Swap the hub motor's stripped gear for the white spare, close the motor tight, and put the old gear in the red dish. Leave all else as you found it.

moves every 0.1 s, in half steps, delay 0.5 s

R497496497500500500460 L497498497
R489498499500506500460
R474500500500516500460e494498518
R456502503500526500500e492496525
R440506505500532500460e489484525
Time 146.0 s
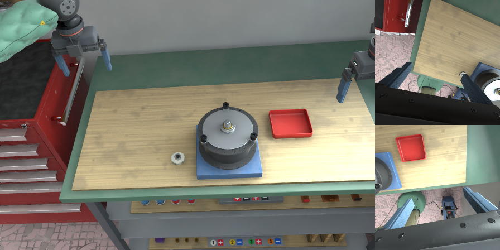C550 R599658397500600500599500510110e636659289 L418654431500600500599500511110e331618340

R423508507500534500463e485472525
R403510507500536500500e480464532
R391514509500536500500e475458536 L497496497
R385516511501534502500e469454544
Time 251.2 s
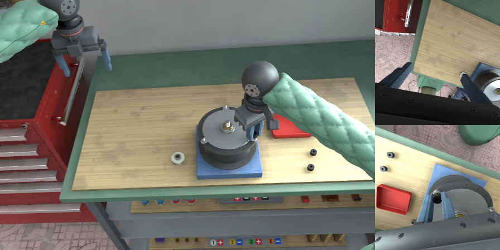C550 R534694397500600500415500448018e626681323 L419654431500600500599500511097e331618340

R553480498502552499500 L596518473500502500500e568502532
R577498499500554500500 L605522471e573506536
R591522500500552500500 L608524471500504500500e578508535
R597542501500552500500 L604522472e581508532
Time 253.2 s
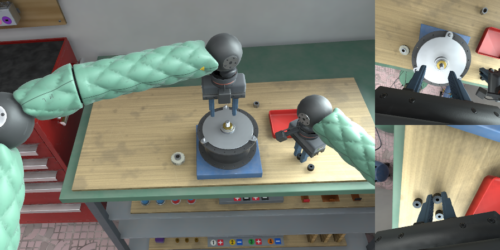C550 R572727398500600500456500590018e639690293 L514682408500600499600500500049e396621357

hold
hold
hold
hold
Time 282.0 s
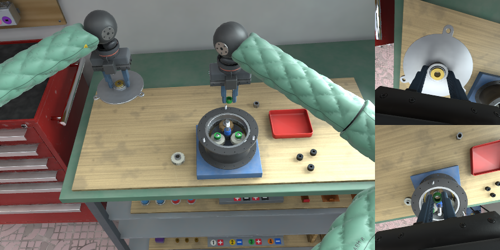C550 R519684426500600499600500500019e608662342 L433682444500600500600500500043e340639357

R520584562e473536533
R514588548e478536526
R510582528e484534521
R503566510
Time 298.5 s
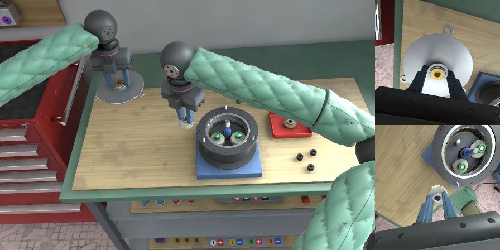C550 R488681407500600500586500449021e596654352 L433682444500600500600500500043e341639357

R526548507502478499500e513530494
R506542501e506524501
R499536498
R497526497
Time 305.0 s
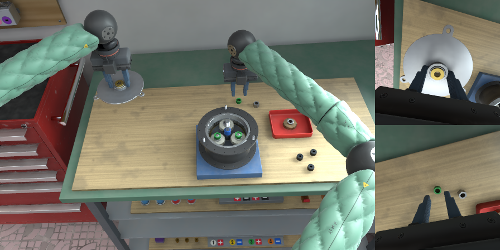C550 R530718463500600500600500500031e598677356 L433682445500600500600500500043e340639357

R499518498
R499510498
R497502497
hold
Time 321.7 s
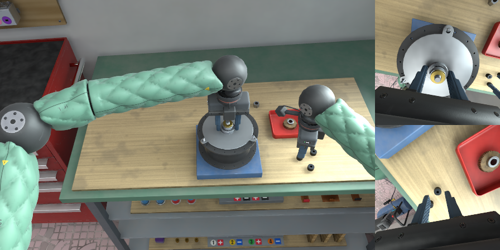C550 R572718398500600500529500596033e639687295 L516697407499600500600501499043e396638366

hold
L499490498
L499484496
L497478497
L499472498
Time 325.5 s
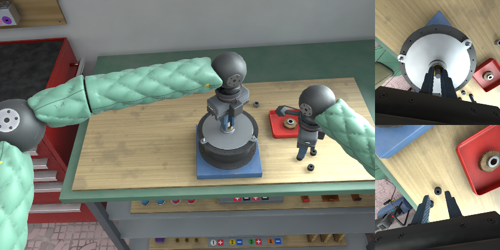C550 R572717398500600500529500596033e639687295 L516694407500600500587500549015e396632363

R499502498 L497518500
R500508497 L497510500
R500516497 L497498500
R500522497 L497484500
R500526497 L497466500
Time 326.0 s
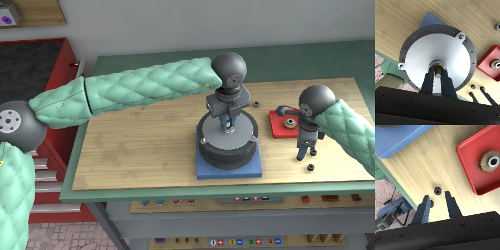C550 R572718398500600500529500596033e639687295 L516694407500600500594500534015e396634364

R499526496 L493450495500502500540
R498518494 L478446495500502500540
R497510497500500500467 L453448500502500499540
L427454506502500499540e454486494
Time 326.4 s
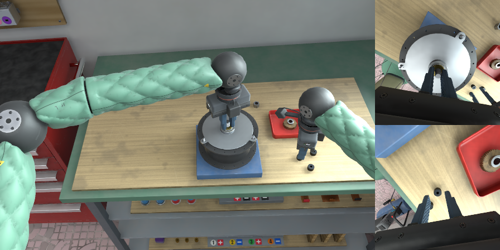C550 R572720398500600500529500596033e639687294 L516694407500600500594500534015e396634364

L410460507500500500525e440488493
R499498498 L400462507e432494493
L395468508e427498493
L391470506
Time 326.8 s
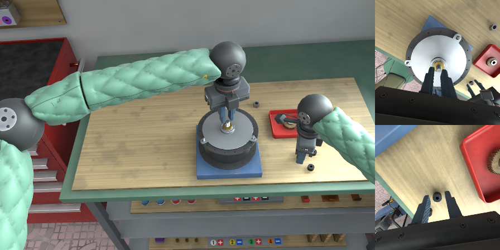C550 R572726398500600499529500596033e639688293 L515687407500600499594500533015e394631363

L390474508
L388476509
L388480509e426506483
L389484506e427506480
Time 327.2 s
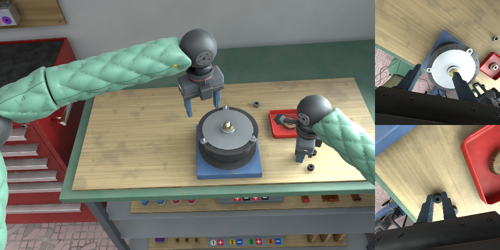C550 R572727398500600499529501596019e639689293 L496676409501600500594499533070e378626360

L389486506e427512480
L393492508e432518483
L403496507e443518484
L417502506e453518487
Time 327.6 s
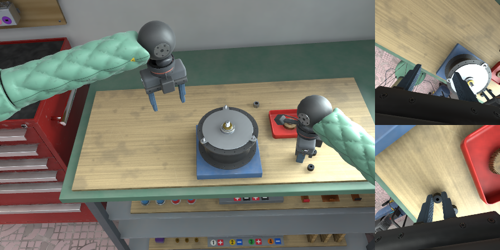C550 R572727398500600499529501596019e639688293 L475672411501600500594499533070e357626356

L433508503
L457514501
L474516500
L489510499
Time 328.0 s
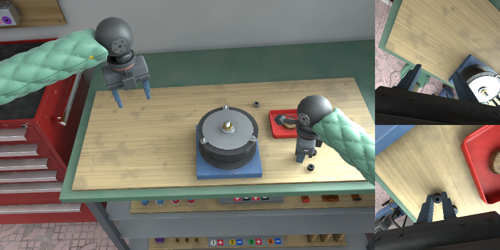C550 R572727398500600499529501596019e639689293 L448669414501600500594499533070e338627350

hold
hold
hold
R497494497
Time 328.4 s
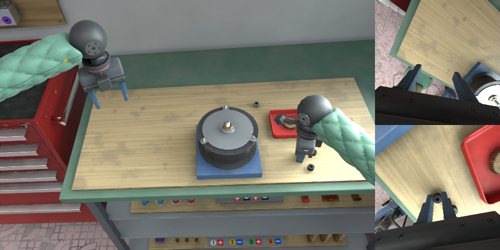C550 R572727398500600499529501596019e639689293 L433671415501600500594499533070e327630346

R497490497502498499500
R499482498500482500500
R499476498500466500500
R497468497500452500500
R497462497500442500500
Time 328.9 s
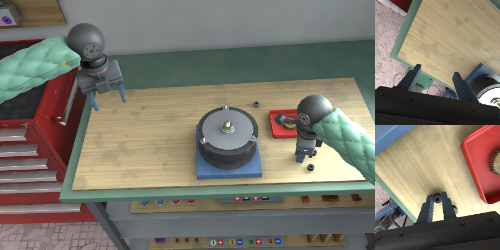C550 R572727398500600499529501596019e639689293 L432672415500600500594500533070e326631345

R496452498500438500500
R492440499500436500500
R483428498500438500500e490478526
R472420497500440500500e486476537
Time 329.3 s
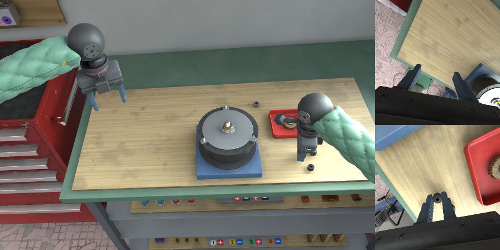C550 R572725398500600499516501599019e639688293 L432672415500600500594500533070e326631345

R455414496500438500500e482480548
R438418497500438500500e477476557
R423426498500438500500
R414440496500438500500
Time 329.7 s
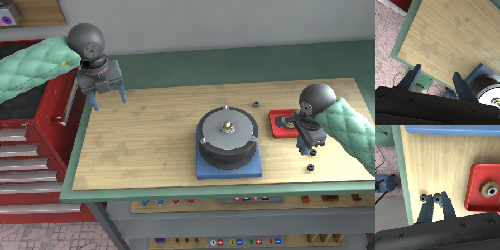C550 R572715398500600499470501595019e639687295 L432672415500600500594500533070e326631345

R411456495500438500500
R414472496498438501500
R421488495498436501500
R435500496501440502500e474492544
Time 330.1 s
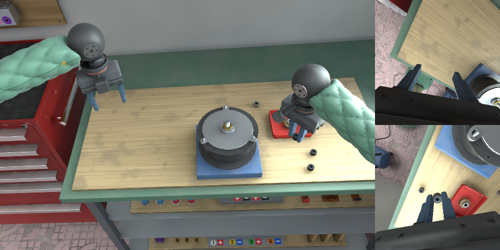C550 R563697398500600500430500571019e635682303 L432672415500600500594500533070e326631345

R456510497501448502500e486494524
R475516498500460500500e491504518
R490510498500478500500
R496502498
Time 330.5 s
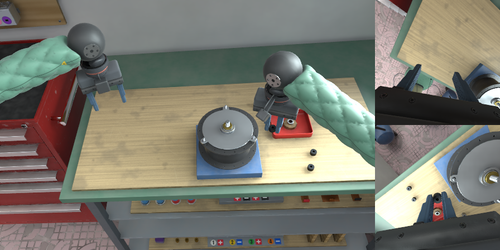C550 R546688398501600500407501537019e629677316 L432672415500600500594500533070e326631345

hold
hold
R497498497500498500500
R499500496500484500500
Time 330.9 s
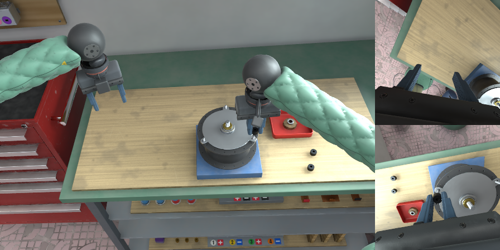C550 R534690397501600500400501491019e626676322 L432672415500600500594500533070e326631346

R500504497500470500500
R499506498500464500500
R497506497500462500500
R497506497500462500500
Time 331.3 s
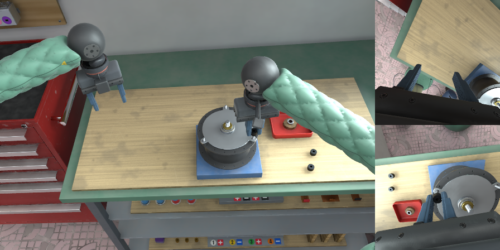C550 R533691398500600500401500488019e626676322 L432672415500600500594500533070e326631345

R499506498501466502500
R499506498501478502500
R497504497
R497502497
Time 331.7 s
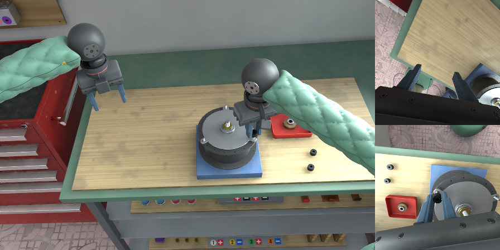C550 R534693397500600499406500466019e626677322 L432672415500600500594500533070e326631345

hold
hold
R497498500500546500500e497496505
R497500500500594500500
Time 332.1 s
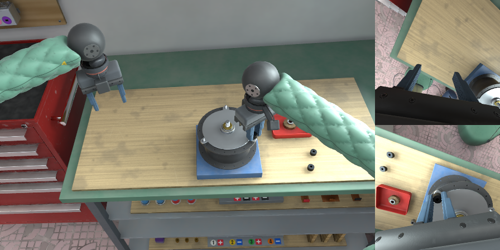C550 R534695397500600500415500448019e626679322 L432672415500600500594500533070e326631346

R497500500500610500500e495490504
R497498500499610498500
R497498500500612500500
R497500500500612500500
R497498500502612499500e497494505
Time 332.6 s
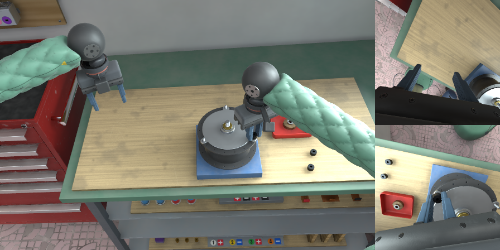C550 R534695397500600500405500469019e626678322 L432672415500600500594500533070e326631346

R497498500502614499500
R497498500500614500500 L497498497
R497498500500612500500e495496507
R497498500499610498500
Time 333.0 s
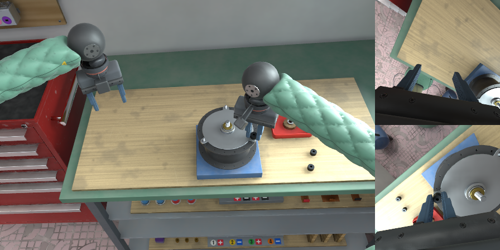C550 R534695397500600500408500540019e627677321 L432672415500600500594500533070e326631346

R497500500499612498500e497494505
R497498500500612500500
R497498500500612500500e497496505
R499498498500614500500
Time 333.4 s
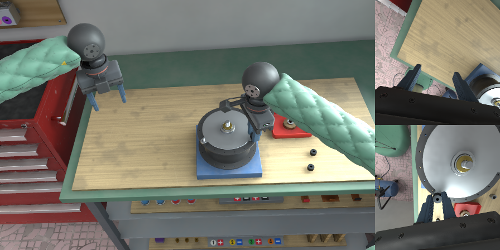C550 R534695397500600500479500598019e627676321 L432673415500600500594500533070e326631346

R497498500500612500500e497490503
R497498500499610498500
R497498500500612500500
R497498500500610500500
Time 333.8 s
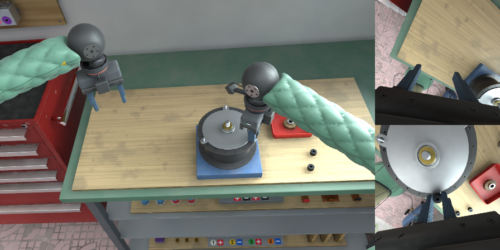C550 R534695397500600500549500587019e627674320 L432673415500600500594500533070e326631346

R497498500502614499500e495494507
R497498500502612499500
R497498500502612499500e497490503
R497498500500610500500
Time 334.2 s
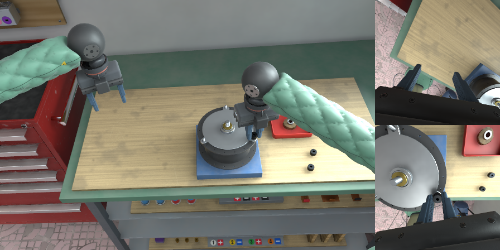C550 R534695397500600499599500512019e627673319 L432672415500600500594500533070e326631346

R497498500500612500500
R497498500500612497500
R497498500500596497510e495490507
R497498500500522500506
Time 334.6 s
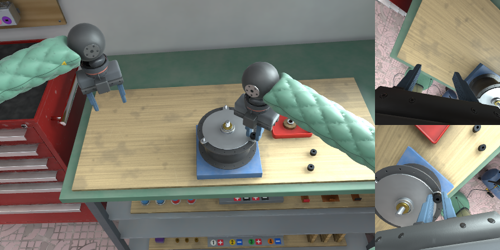C550 R534695397500600500575500434019e627672319 L432672415500600500594500533070e326631346

R497498500500438500500
R497498497500400500500
R497496497500392500500e496502508
R499496496500394500500
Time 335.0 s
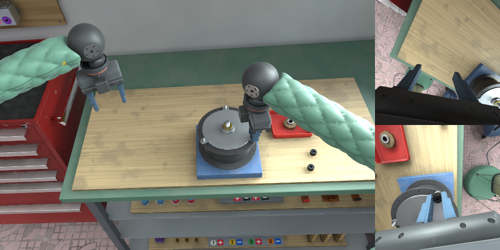C550 R534695397500600500503500400019e627671319 L432672415500600500594500533070e326631346

R499494496500390500500
R497498497500392500500
R497498500500392500500e496508511
R499496498500394500500
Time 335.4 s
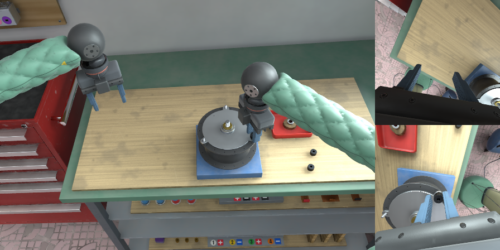C550 R533696398500600499545500411025e627671319 L432673415500600500594500533070e326631345

R497496497500394500500e496504508
R497498497500392500500
R497496497500390500500
R499496498500392500500e496504508
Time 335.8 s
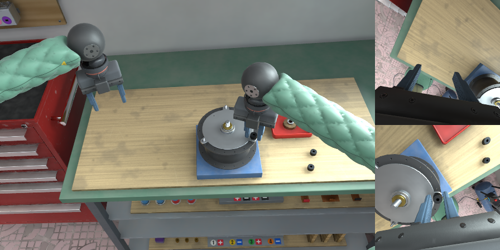C550 R534696397500600500596500472025e627672319 L432672415500600500594500533070e326631345

R499496498500392500500
R497496497500392500500
R497498497500392500500
R499496498500394500500e498506507
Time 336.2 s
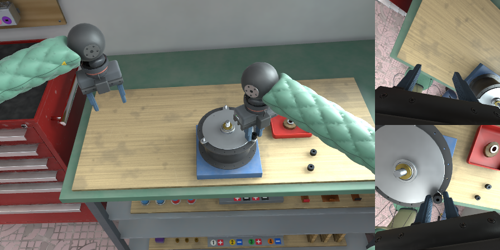C550 R534695397500600500586500551025e627673320 L432672415500600500594500533070e326631345

R499496498500394500500
R497496497500392500500
R497498497500390500500e496506508
R497496497501392502500
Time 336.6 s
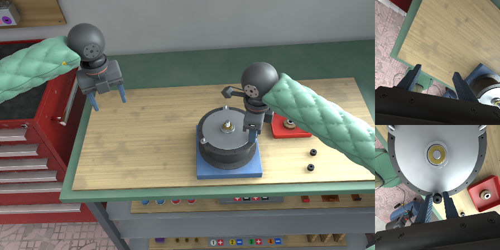C550 R534695397500600500530500595025e627675320 L432672415500600500594500533070e326631345

R497496497501392502500
R499498498500392500500e496506508
R499496498500394500500
R497496497500392500500
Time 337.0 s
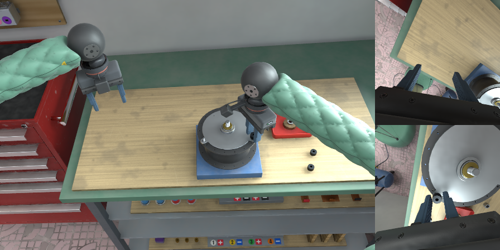C550 R534695398500600499443501582025e626676321 L432672415500600500594500533070e326631345

R497498497500408500475
R499496498500484500500e498498504
R497496497500564500500
R497496497502602499500
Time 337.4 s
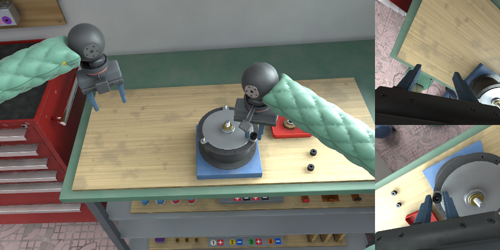C550 R534695398500600500401500514025e626677321 L432673415500600500594500533070e326631345

R497496497500610500500
R497496497500610500500e495496507
R497496497500610500500
R497496497500608500500e495490504
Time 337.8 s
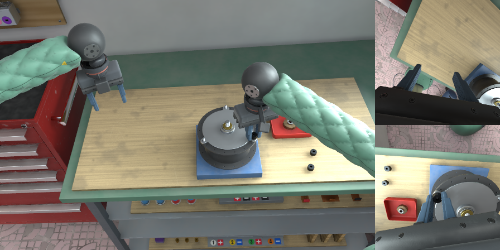C550 R534695398500600500402500479019e626678321 L432672415500600500594500533070e326631345

R496496498500610500500
R496496498500608500500
R496496498499610498500
R496496498499608498500e495490507
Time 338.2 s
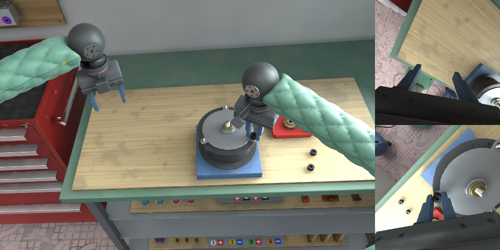C550 R534696398500600500413500549018e627677321 L432672415500600500594500533070e326631345

R494496499500608500500
R494496499500610500500
R494496499500606500500
R496496501500606500500e497496505
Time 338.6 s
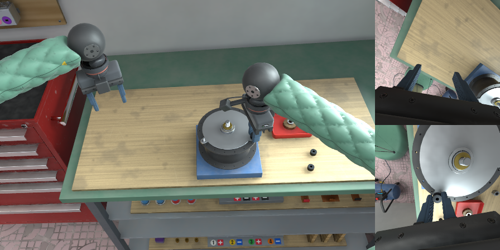C550 R534696397500600500486500599018e627676320 L432672415500600500594500533070e326631345

R496496501500610500500
R496496501502608499500e498490501
R496496501502606499500
R496496501503606500500
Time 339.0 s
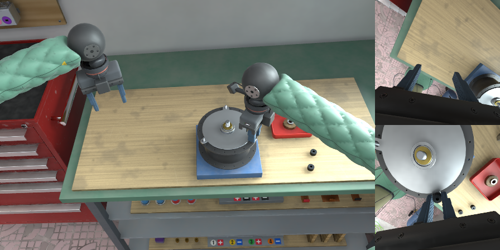C550 R534696397500600499563500578018e627674320 L432672415500600500594500533070e326631345

R497496503503610500500
R498496501502608499500e495494507
R498496501502608499500
R498496501502608499500
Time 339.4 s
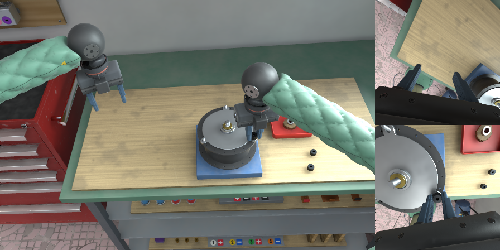C550 R534696397500600499600500507018e627673319 L432673415500600500594500533070e326631345

R498496501502608499500e497490503
R498496501502608499500
R500496500500602497500
R500496500500562497500
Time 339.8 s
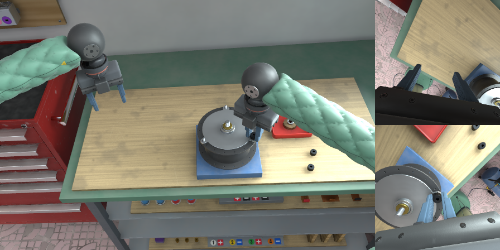C550 R534696397500600499573500432018e627672319 L432672415500600500594500533070e326631345

hold
R499496498
R499496498500500500500
hold
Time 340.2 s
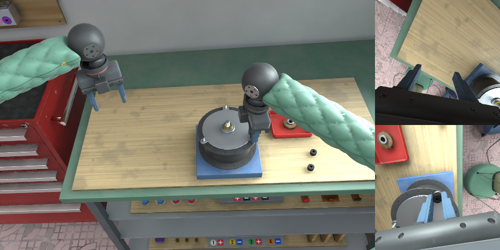C550 R533696397499600500501500400018e627670318 L432673415500600500594500533070e326631346

hold
hold
hold
hold
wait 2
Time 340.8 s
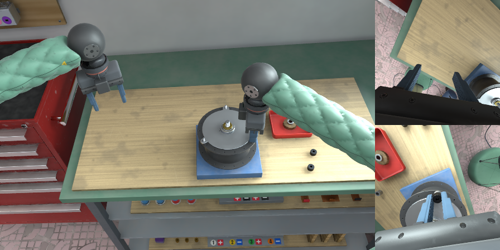C550 R533696397500600499482499402018e627670318 L432673415500600500594500533070e326631346

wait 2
R499496498502492499510
R499496498502456499506
R499496498500418500500
R499496498500398500500e498504507
R499496498500392500500
R497496497500394500500
R497498497500390500500
R499496498500394500500e496504508
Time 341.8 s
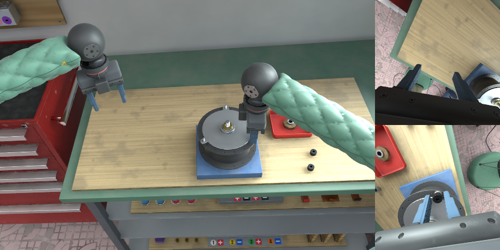C550 R534696397500600500496500400028e627670319 L432672415500600500594500533070e326631345

R499496498500392500500
R497496497500392500500
R497496497500392500500
R497498497500394500500e498506507
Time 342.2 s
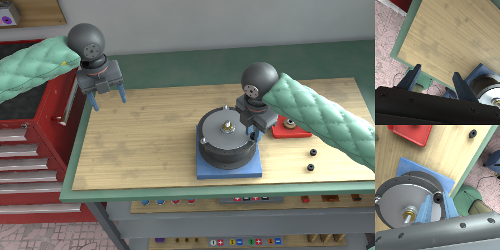C550 R534696398500600500569500427024e627672319 L432672415500600500594500533070e326631345

R497496497500392500500
R499496498500394500500
R499498498500394500500e496506508
R499496498500392500500
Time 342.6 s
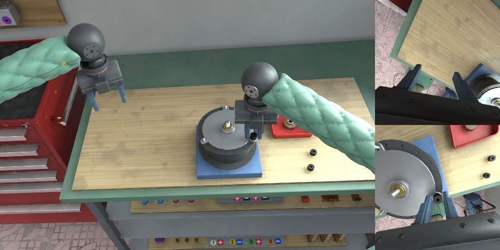C550 R534696398500600500600500491024e627673320 L432673415500600500594500533070e326631345

R497494497500392500500
R497496497500394500500e496504508
R497498497500392500500
R497496497500392500500
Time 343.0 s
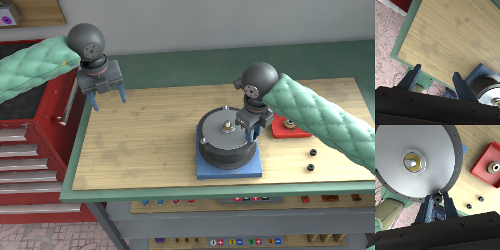C550 R534696398500600500568500574024e627675320 L432672415500600500594500533070e326631345

R499498498500392500500
R499496498500394500500e498506507
R497496497500392500500
R497496497500392500500
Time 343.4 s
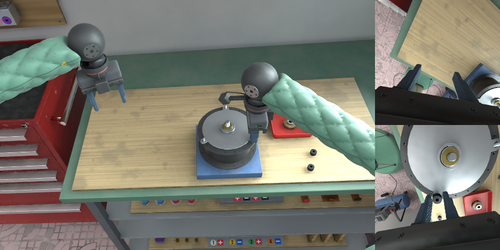C550 R534696398500600500493500600024e627676321 L432672415500600500594500533070e326631345

R497498497500394500500e498508507
R500496497501394502500
R500496497500402500476
R497498497500476500500e495504509
